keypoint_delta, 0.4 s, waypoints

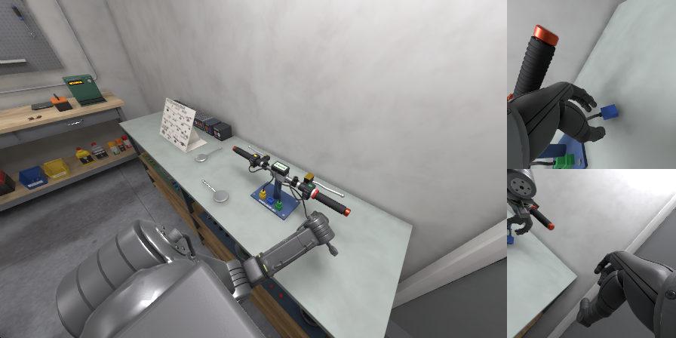R 385 532 16, 30 77 56, 37 -64 67, 31, tips 12 9 91, 13 69 91, 5 36 62, -8 34 55, -18 32 50. L 249 630 378, -13 96 26, -71 9 -70, 36, tips 12 -15 104, 20 -64 106, 5 -63 105, -8 -34 55, -18 -33 49. Base. Head 43 40. Camera 691, 0 64 77, 100 0 0

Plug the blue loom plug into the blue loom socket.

R500500500502497503498503497t500500500i500500500m500500500l500500500 L506499517512506485516504493t500500500i500500500m500500500r500500499l500500500 B500500500
